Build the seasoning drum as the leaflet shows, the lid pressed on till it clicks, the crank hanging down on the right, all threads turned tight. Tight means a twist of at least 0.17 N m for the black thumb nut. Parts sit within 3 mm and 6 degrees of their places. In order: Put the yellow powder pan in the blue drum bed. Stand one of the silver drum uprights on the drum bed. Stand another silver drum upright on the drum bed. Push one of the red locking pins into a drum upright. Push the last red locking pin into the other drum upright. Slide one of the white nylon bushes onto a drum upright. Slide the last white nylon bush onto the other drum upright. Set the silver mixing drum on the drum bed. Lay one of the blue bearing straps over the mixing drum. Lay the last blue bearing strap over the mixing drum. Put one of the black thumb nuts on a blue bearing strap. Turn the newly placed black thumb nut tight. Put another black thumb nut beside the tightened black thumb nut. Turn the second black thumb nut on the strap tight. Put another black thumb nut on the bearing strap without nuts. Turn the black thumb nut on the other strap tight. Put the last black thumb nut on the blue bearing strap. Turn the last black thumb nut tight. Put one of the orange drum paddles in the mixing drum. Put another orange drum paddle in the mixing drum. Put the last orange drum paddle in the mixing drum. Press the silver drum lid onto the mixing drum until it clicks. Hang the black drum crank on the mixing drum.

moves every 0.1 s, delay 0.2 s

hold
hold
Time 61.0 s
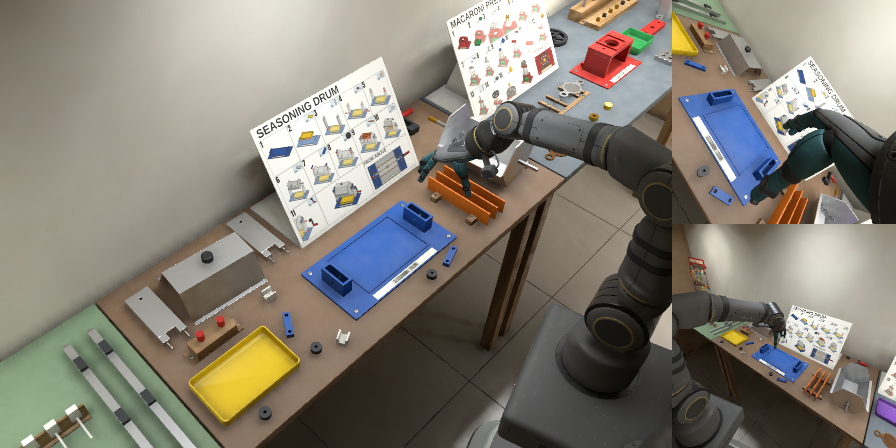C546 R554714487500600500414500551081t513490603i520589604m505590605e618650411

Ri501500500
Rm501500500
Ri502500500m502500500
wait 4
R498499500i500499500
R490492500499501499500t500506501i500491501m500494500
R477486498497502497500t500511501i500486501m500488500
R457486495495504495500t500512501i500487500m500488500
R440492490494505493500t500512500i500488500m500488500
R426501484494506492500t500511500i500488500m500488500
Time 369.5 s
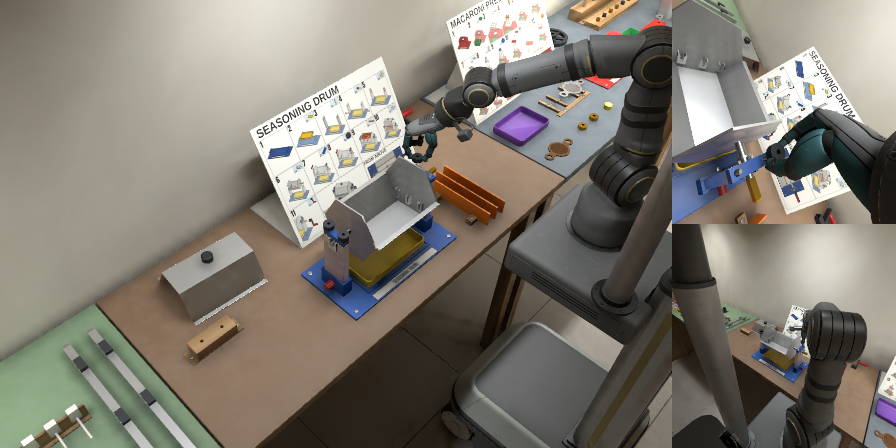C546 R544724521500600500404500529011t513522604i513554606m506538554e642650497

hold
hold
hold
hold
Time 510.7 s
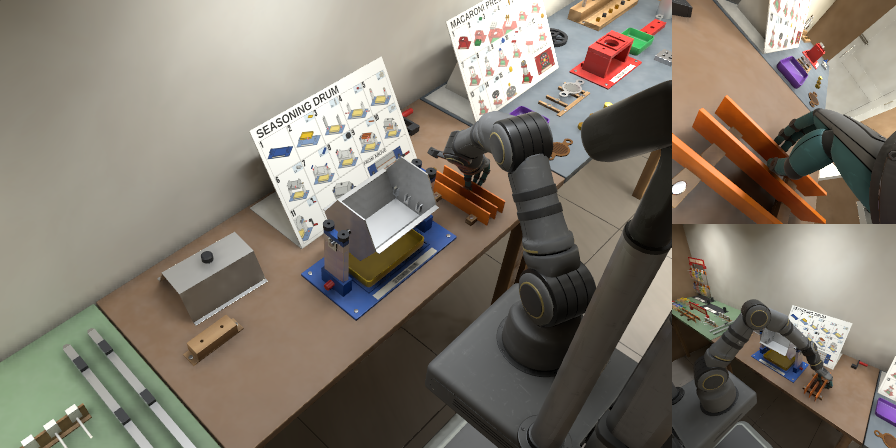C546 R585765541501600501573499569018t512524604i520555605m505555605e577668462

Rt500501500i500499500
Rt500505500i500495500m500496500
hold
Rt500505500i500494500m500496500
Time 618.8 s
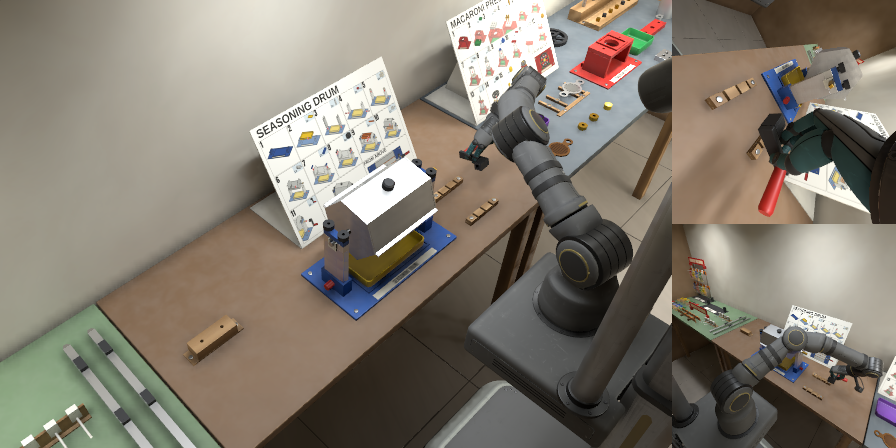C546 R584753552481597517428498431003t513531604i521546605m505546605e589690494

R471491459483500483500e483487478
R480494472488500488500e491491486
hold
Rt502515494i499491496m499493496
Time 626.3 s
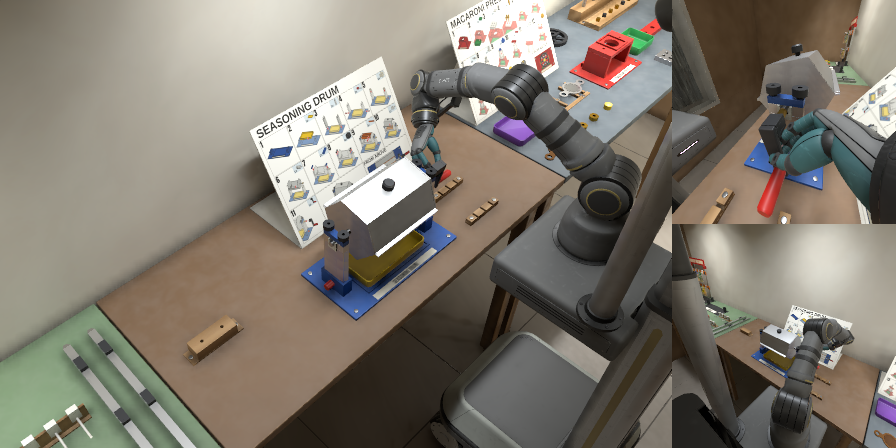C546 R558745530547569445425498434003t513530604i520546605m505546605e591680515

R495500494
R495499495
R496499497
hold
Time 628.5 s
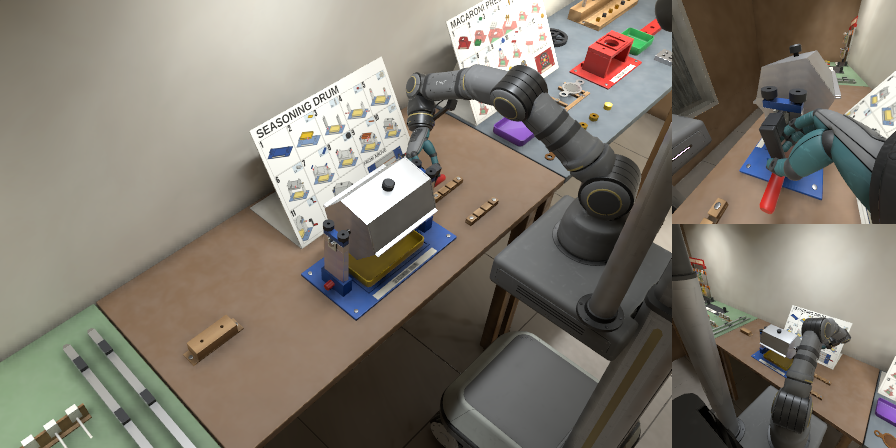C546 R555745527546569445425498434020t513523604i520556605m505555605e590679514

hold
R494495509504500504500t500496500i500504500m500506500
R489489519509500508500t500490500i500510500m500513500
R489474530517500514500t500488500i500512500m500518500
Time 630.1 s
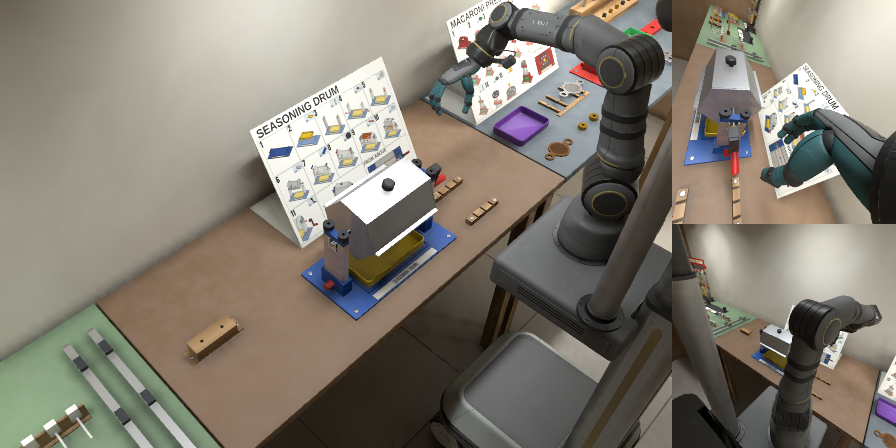C546 R566710545499597475400500503046t512511604i520568605m506569605e628651493

hold
hold
hold
hold
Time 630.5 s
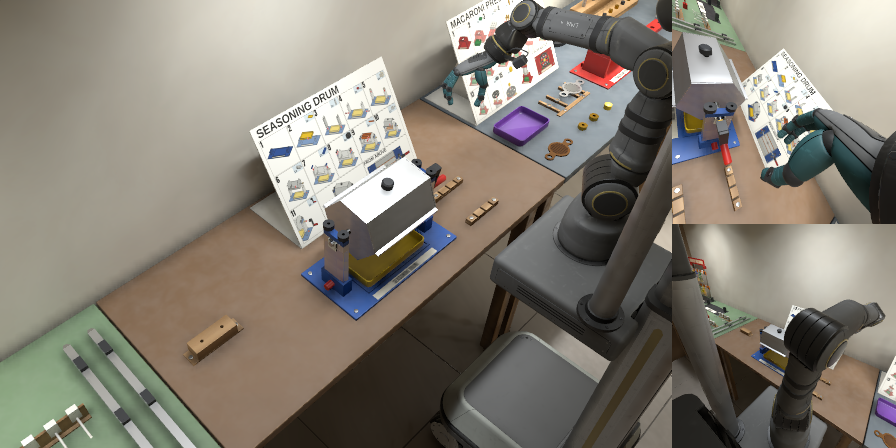C546 R572706546496598482402500522046t512511604i520568605m506569605e643650488

hold
B500502500
B500509500
B500520500
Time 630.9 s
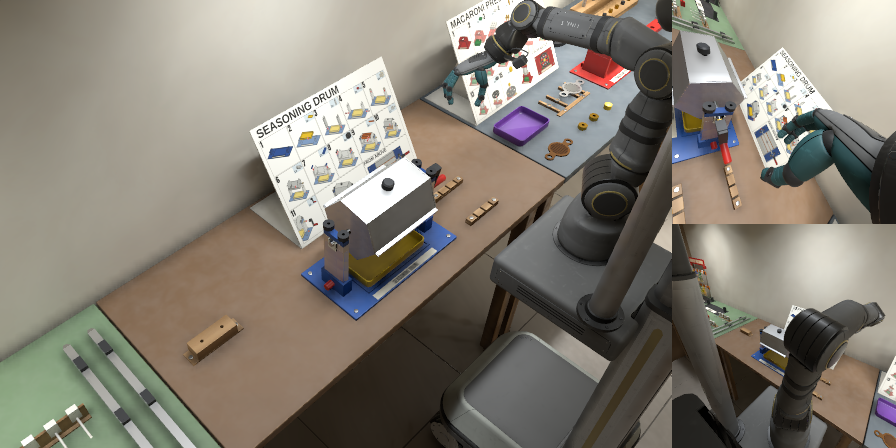C546 R572706546496598482403500523046t512511604i520568605m506569605e643650488

B500532500
B500543500
B500551500
B500559500
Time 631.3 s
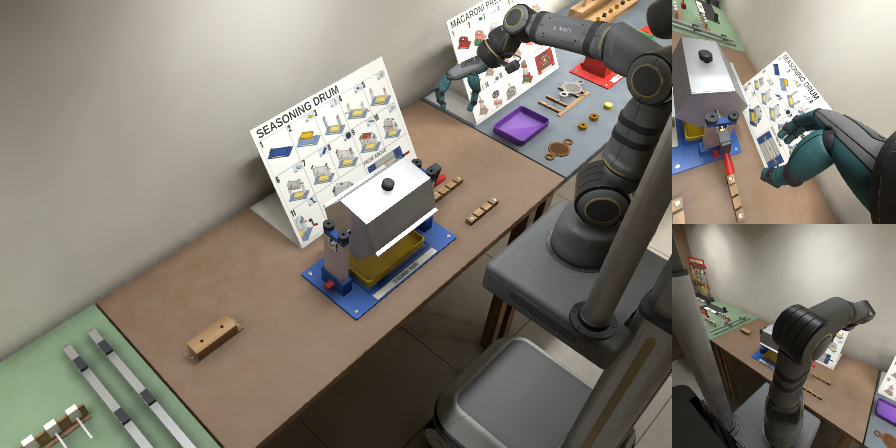C546 R565706540496598482403500522046t512511604i520568605m506569605e638650483

B500565499
B500569499
B500571499
B500572500
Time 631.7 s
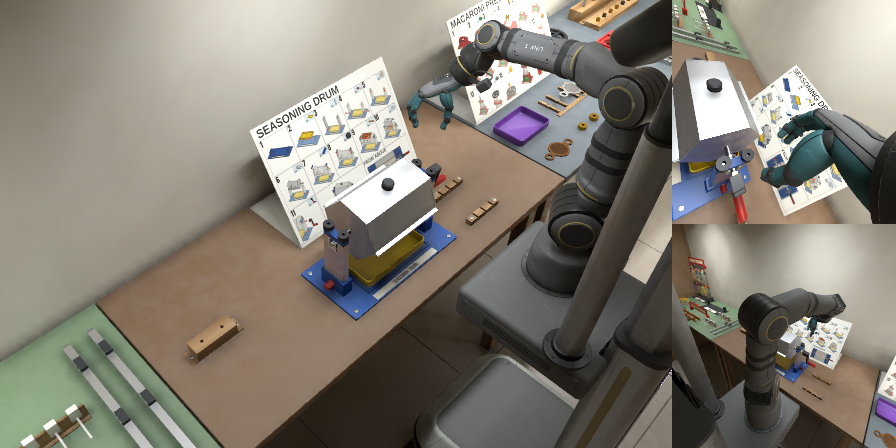C546 R547706524496598482403500523046t512511604i520568605m506569605e621650467

B500572500
B500569500
B500563499
B500556500
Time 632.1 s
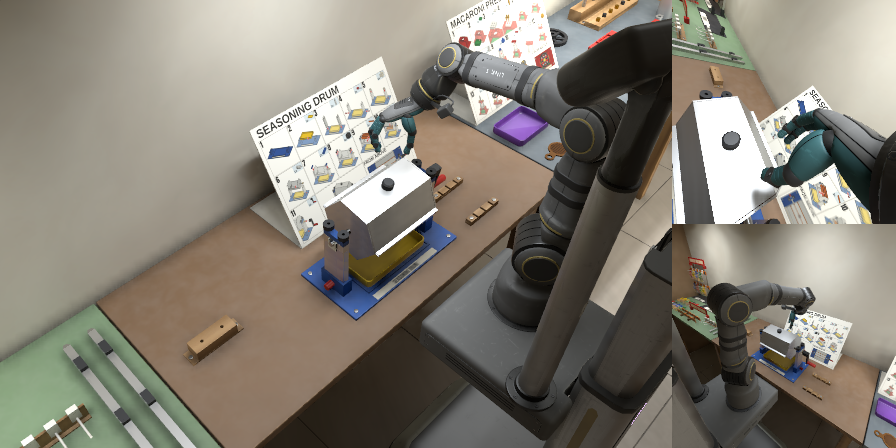C546 R526706503496598482403500523046t512511604i520568605m506569605e600650447

B500548500
B500539500
B500529499
B500518500
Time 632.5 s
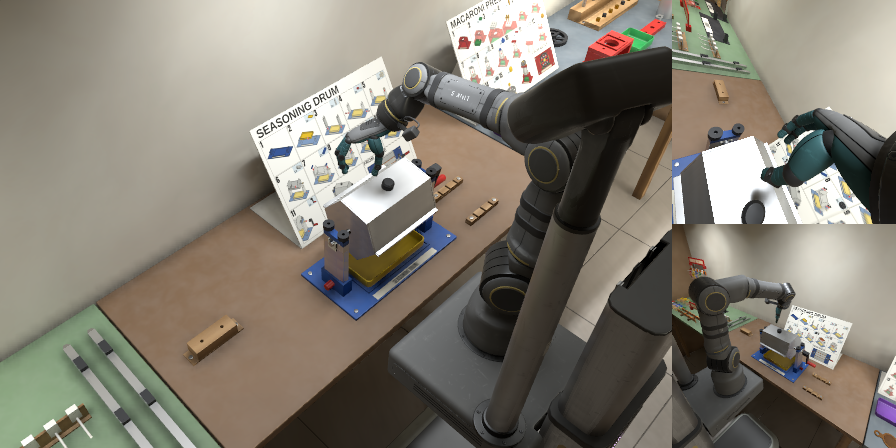C546 R510706488496598482403500523046t512511604i520568605m506569605e583650431

hold
hold
hold
hold
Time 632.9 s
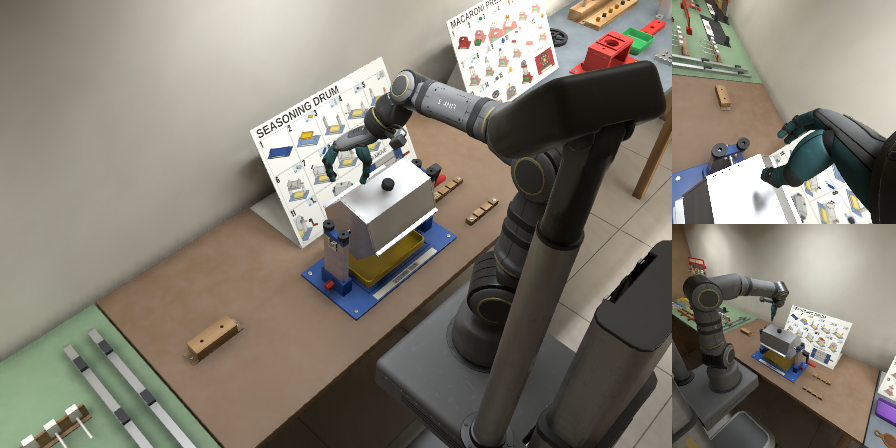C546 R505706484496598482403500523046t512511604i520568605m506569605e577650425

hold
hold
R508497503502506500500
R517495506504513499500
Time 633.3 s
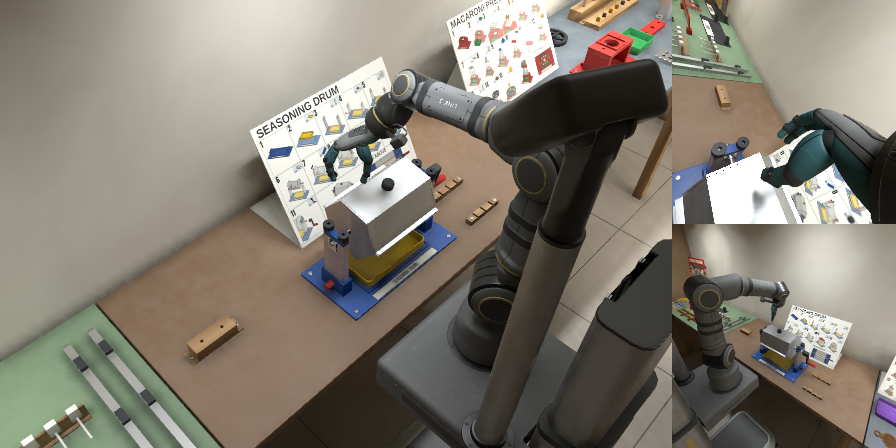C546 R506706484496598482403500523046t512511604i520568605m506569605e577650426

R530492510507523498500
R539491513509530496500e525506465
R545495515510534495500e509506453
R546503516509535494500e491505448
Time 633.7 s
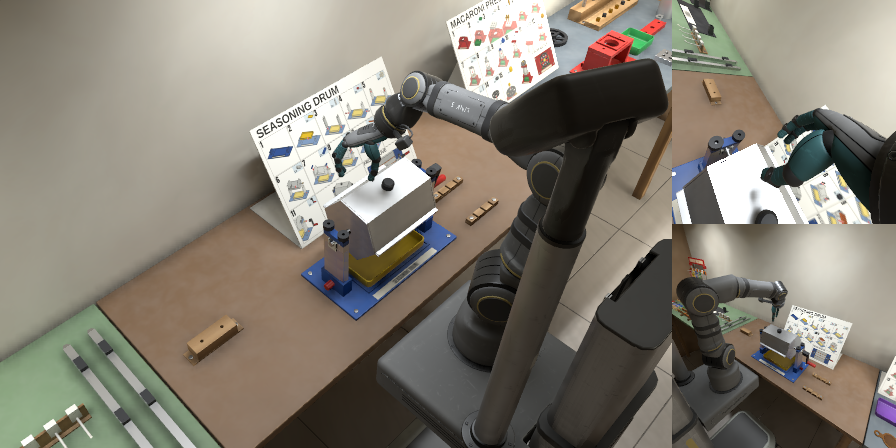C546 R511705486495599487407500536046t512511604i520568605m506569605e582651423

R537519513508530494500e481504456
R527531510506524494500e479502469
R515535507504515496500e482501483
R508532504e485500493
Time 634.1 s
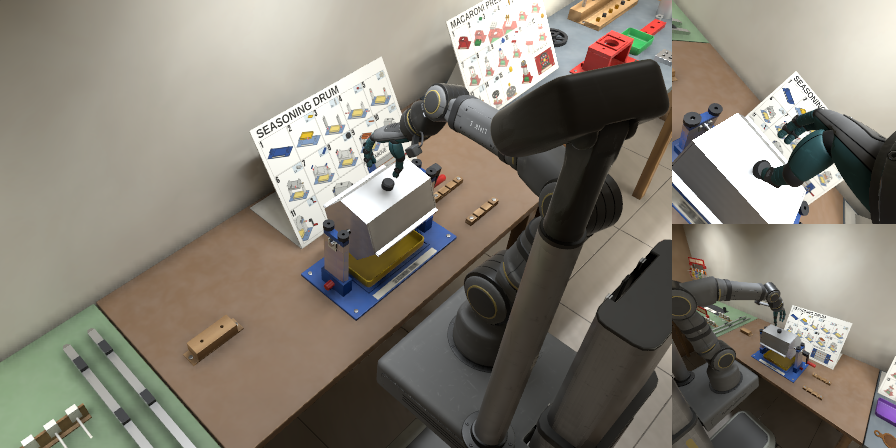C546 R524706491497600498425499566046t512510604i520568605m506569605e583652409

R503522502e489499497
R501514501e492499499
Re494499499
hold
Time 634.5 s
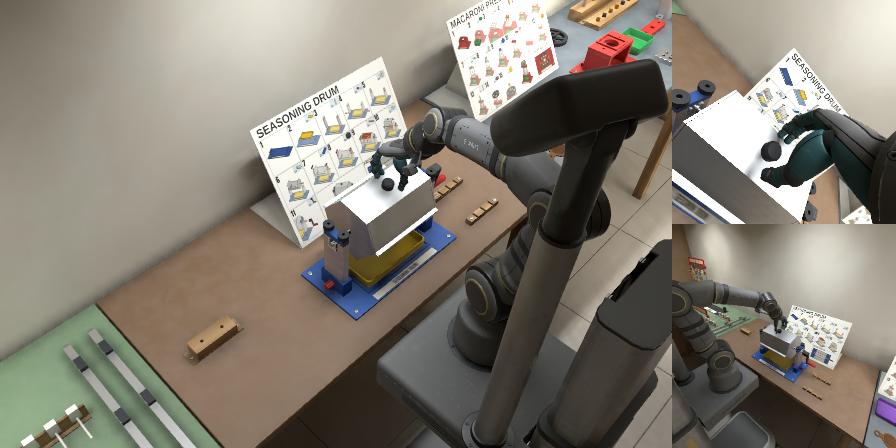C546 R527716492500600500432500573046t512510604i520568605m506569605e578653405

hold
hold
hold
hold
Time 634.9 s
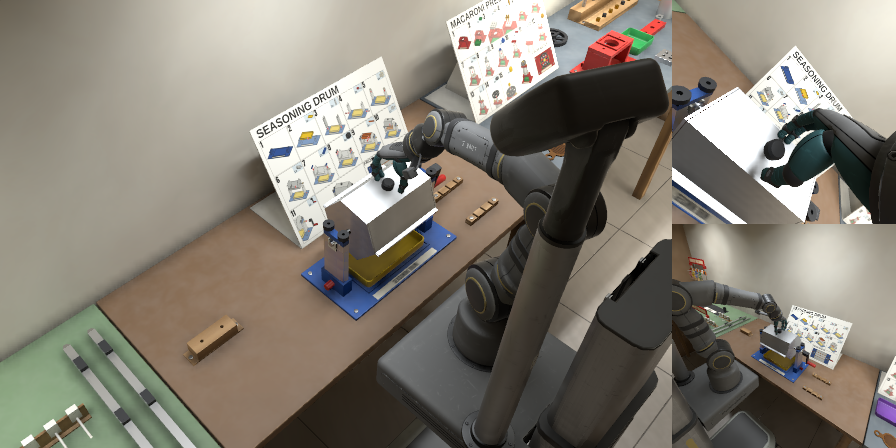C546 R527717492500600500432500573046t512510604i520568605m506569605e577652404

hold
R499501501
hold
hold
R499500501
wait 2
R498500503
R496500505e493499504
R494500507e491498505
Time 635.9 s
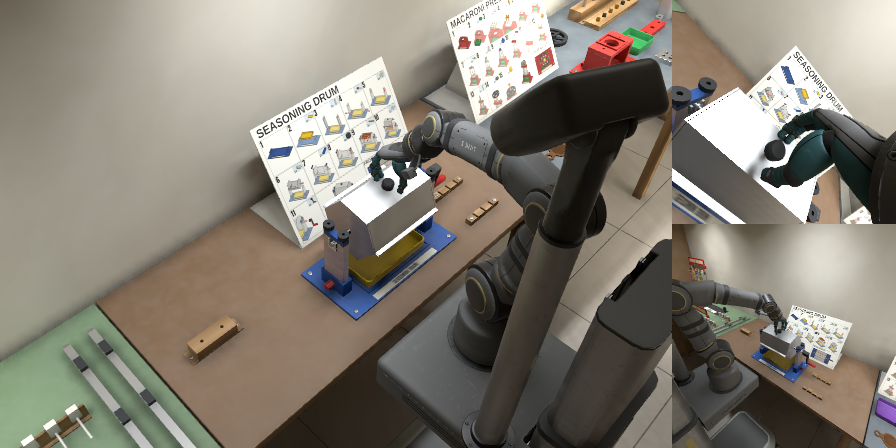C546 R527717492500600500432500573046t512510604i520568605m506569605e577652404

R494500507e490498505
R494500507e491499505
R495500506e492499505
R495500506e493499505
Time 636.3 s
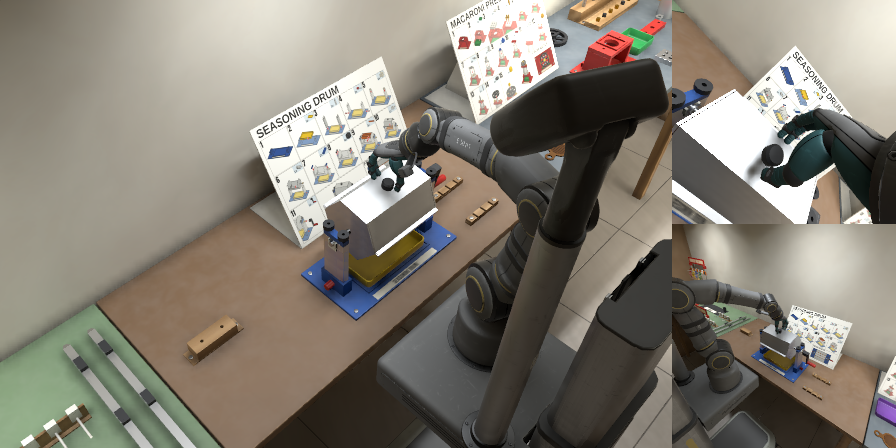C546 R525717493500600500432500573046t512510604i520568605m506569605e574652406

R496500505e494499504
R496500505e494499504
R497500505e494499503
R497500504e494499503
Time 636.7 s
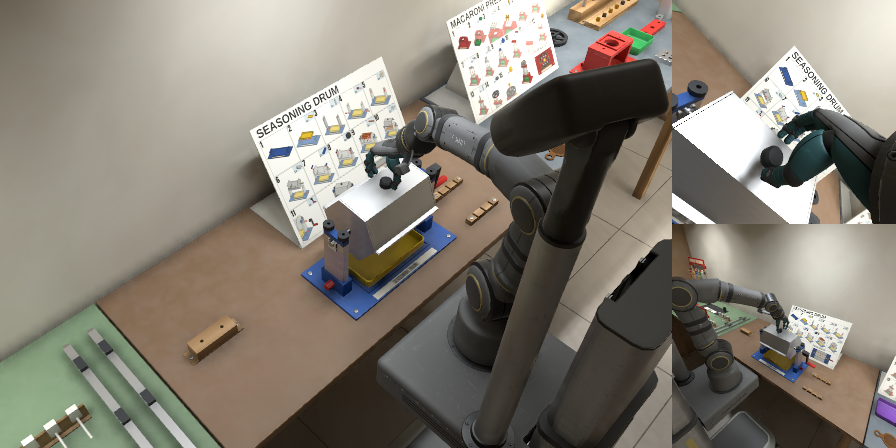C546 R524717495500600500432500573046t512510604i520568605m506569605e572651407

R497500504e495500502
Re495500501
R498500503
R498500503
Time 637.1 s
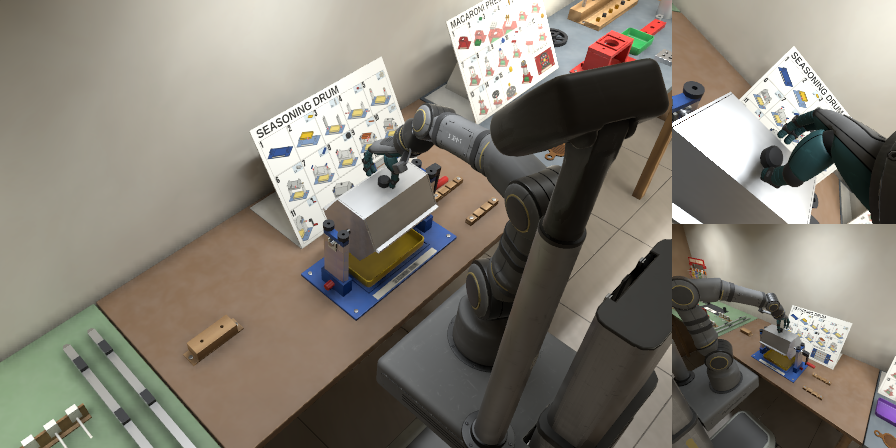C546 R523717496500600500432500573046t512510604i520568605m506569605e570651408

Re495500501
R498500502
R498500502
hold
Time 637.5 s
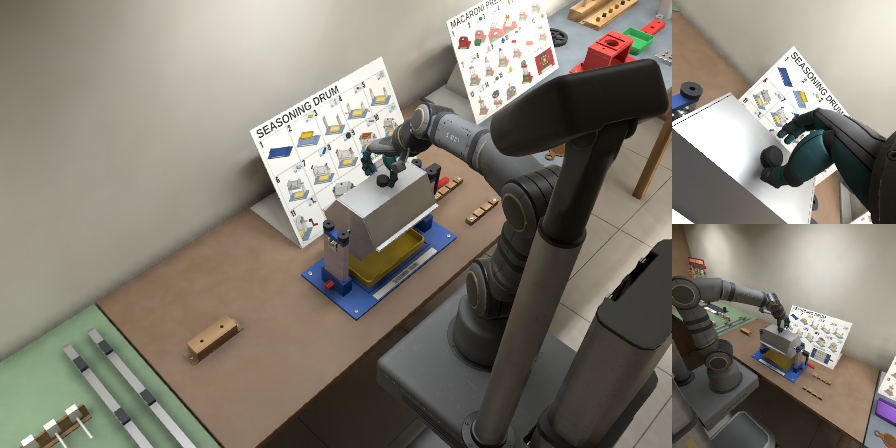C546 R522717496500600500432500573046t512510604i520568605m506569605e569651408

hold
hold
hold
hold
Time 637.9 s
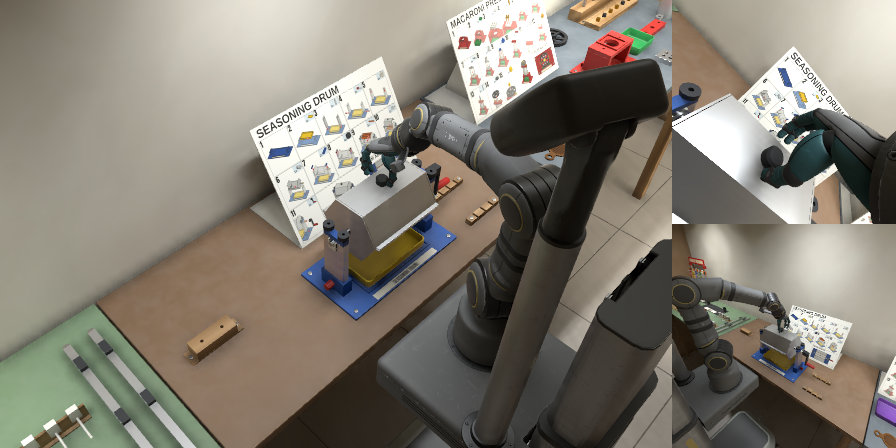C546 R522717497500600500432500573046t512510604i520568605m506569605e569651408

R502500500
R503500499
R503499498
R502499499
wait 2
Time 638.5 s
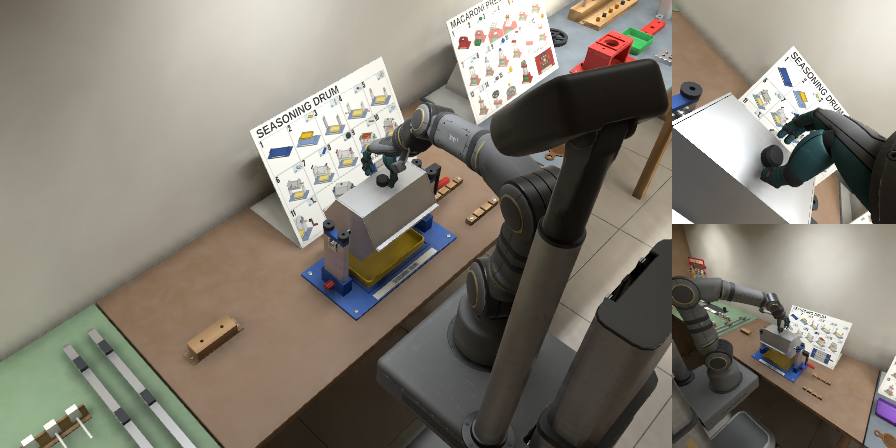C546 R522717496500600500432500573046t512510604i520568605m506569605e569651408

hold
hold
hold
hold
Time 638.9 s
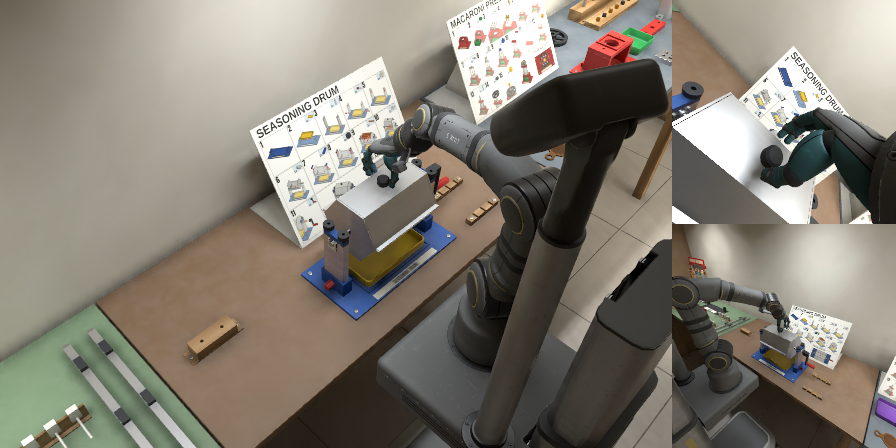C546 R523717496500600500432500573046t512510604i520568605m506569605e569651407

hold
hold
hold
hold
hold
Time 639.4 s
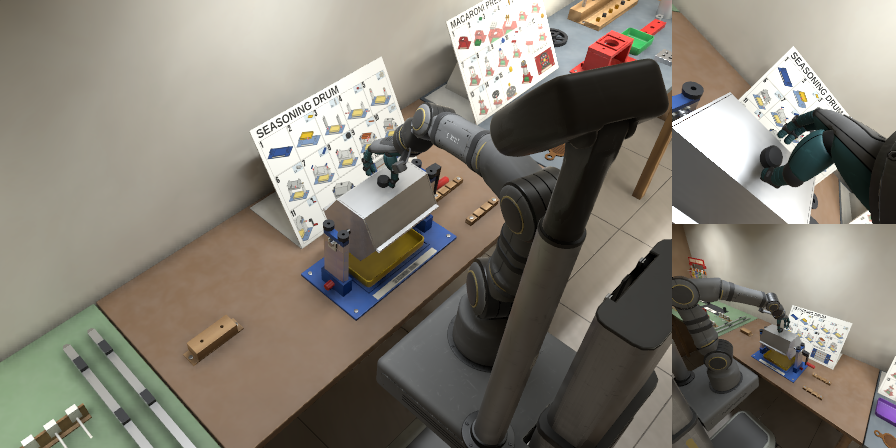C546 R523717496500600500432500573046t512510604i520568605m506569605e569651407

R499500502
R498501503
hold
R498500503
hold
R499500502
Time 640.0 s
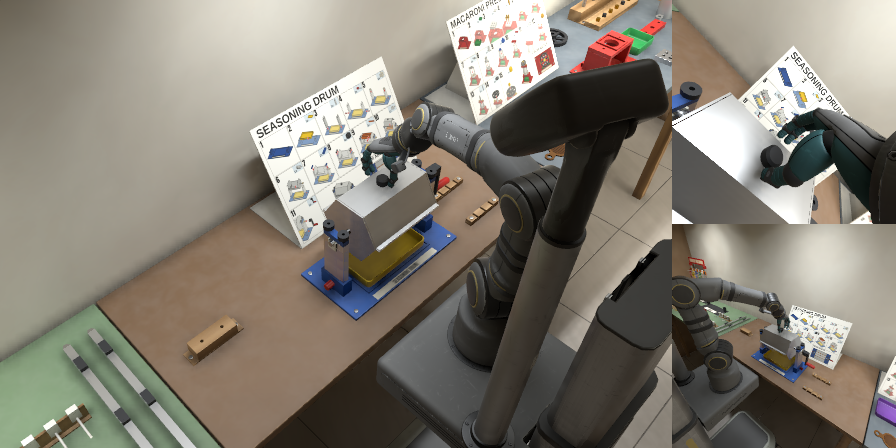C546 R522717497500600500432500573046t512510604i520568605m506569605e569651408

hold
hold
hold
R501500499
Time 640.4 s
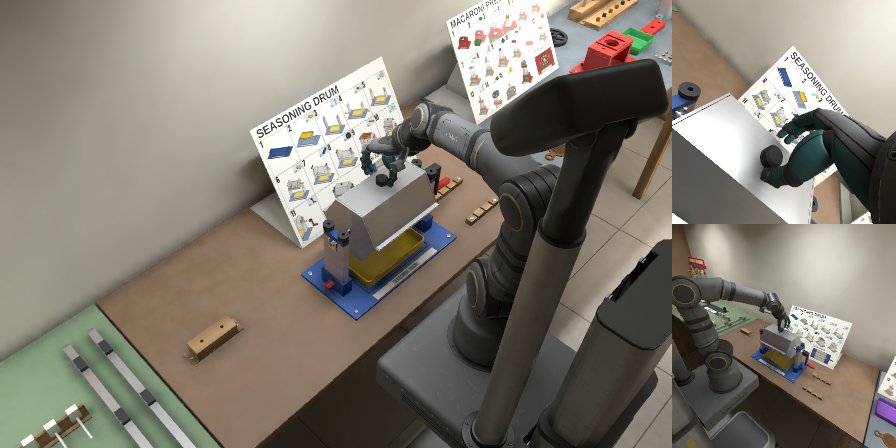C546 R522717497500600500432500573046t512510604i520568605m506569605e568651409

R502500498500501501500
hold
hold
R500500500500500500500
hold
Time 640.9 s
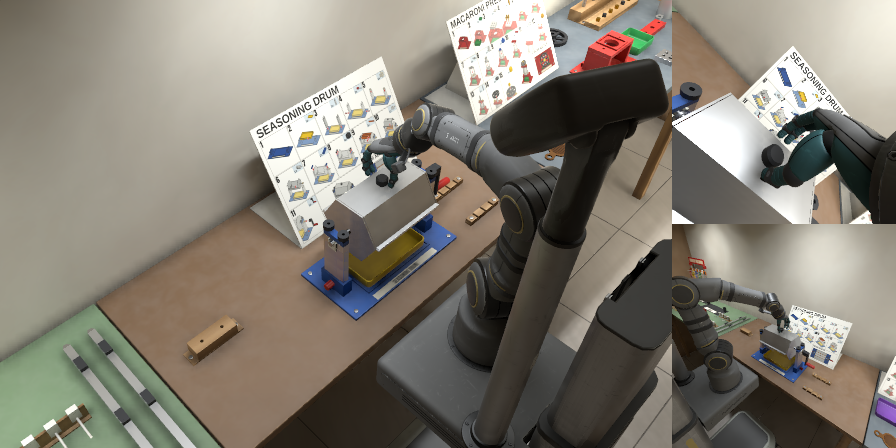C546 R522717496499600501432499573046t512510604i520568605m506569605e569651408

hold
R500498501
R501488500
R502476500e493503490
R501464500e488504487
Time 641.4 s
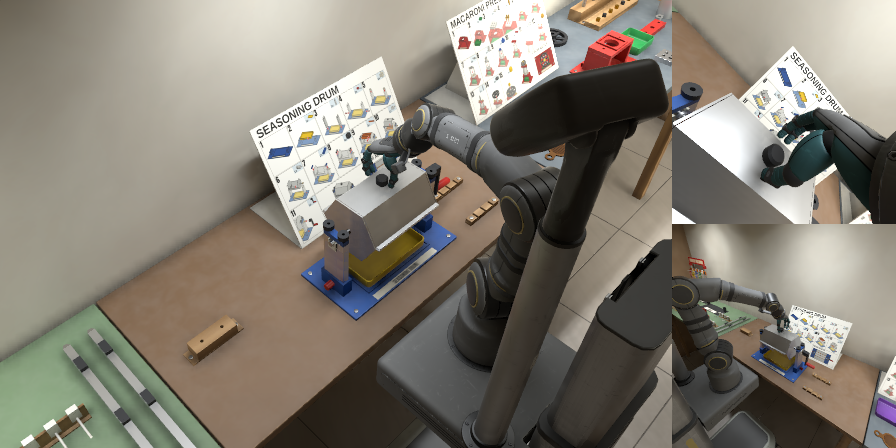C546 R522717496499600501432499573046t512510604i520568605m506569605e569651407

R500459501e484504489
R499462501
R499470502
R499479501
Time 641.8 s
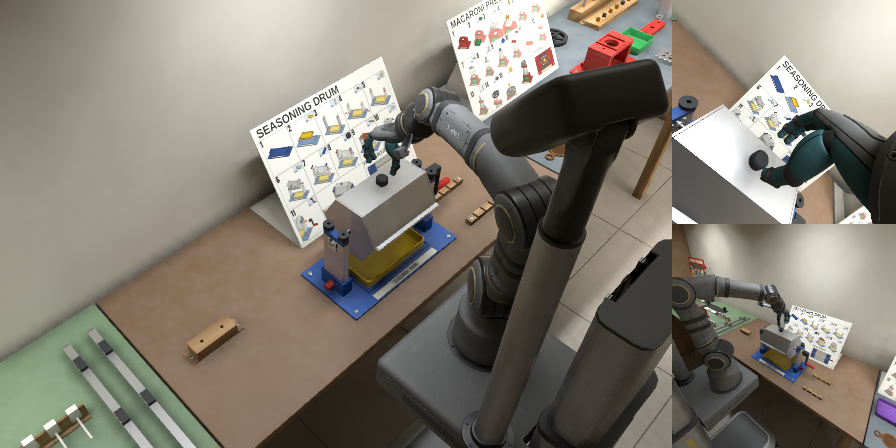C546 R523707496499600501432499573046t512510604i520568605m506569605e566652404

R499487502e495501499
Re494501498
R500497501
hold
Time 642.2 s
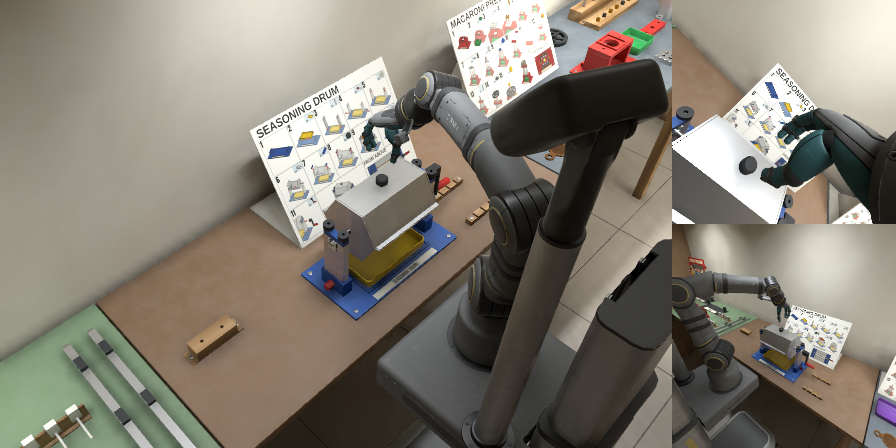C546 R523700496499600501432499573046t512510604i520568605m506569605e564653403

hold
hold
hold
hold
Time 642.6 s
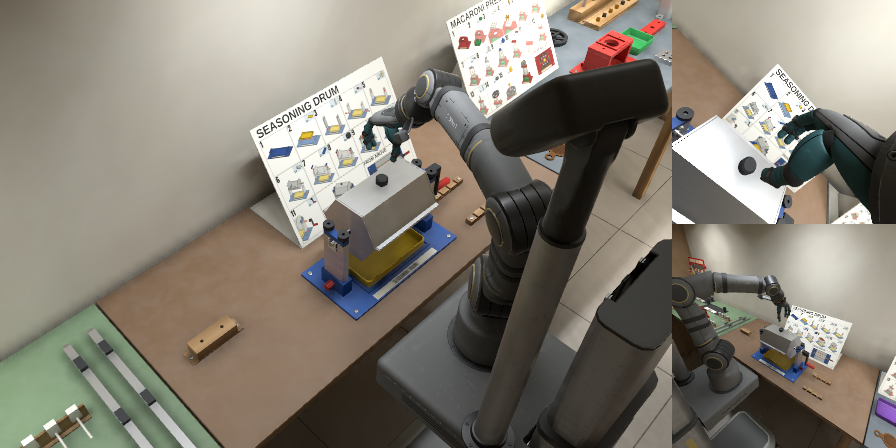C546 R522699496499600501432499573046t512510604i520568605m506569605e563653403

hold
hold
hold
hold
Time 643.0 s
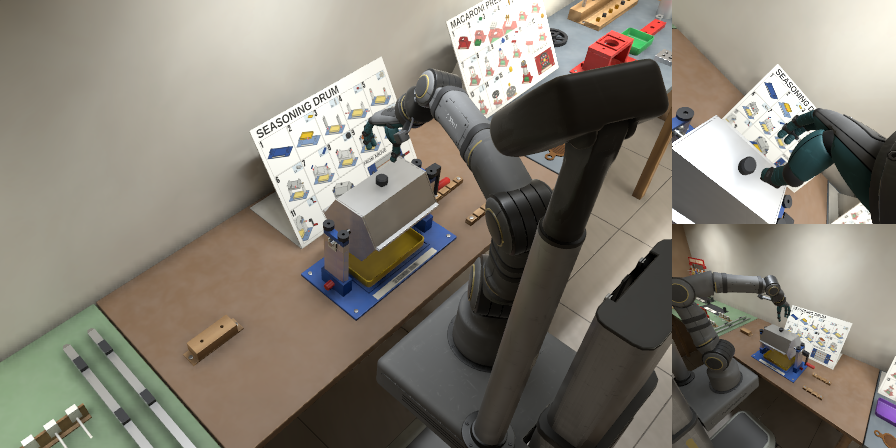C546 R523699496499600501432499573046t512510604i520568605m506569605e563653403

hold
hold
hold
hold
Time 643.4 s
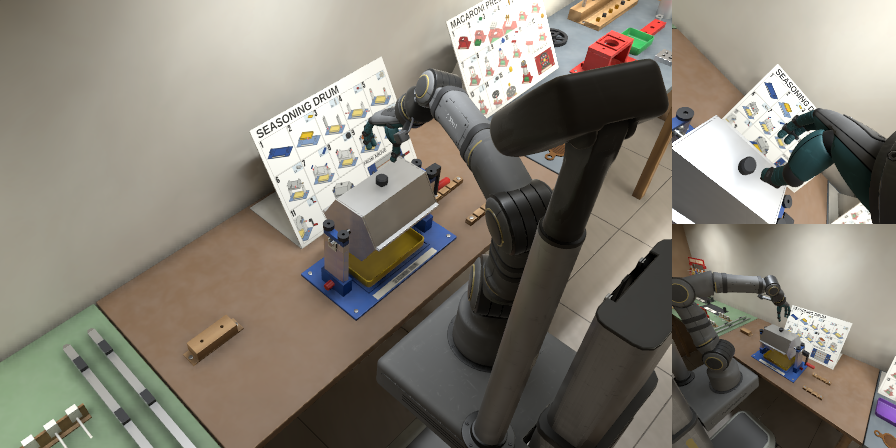C546 R523700496499600501432499573046t512510604i520568605m506569605e563653403

done
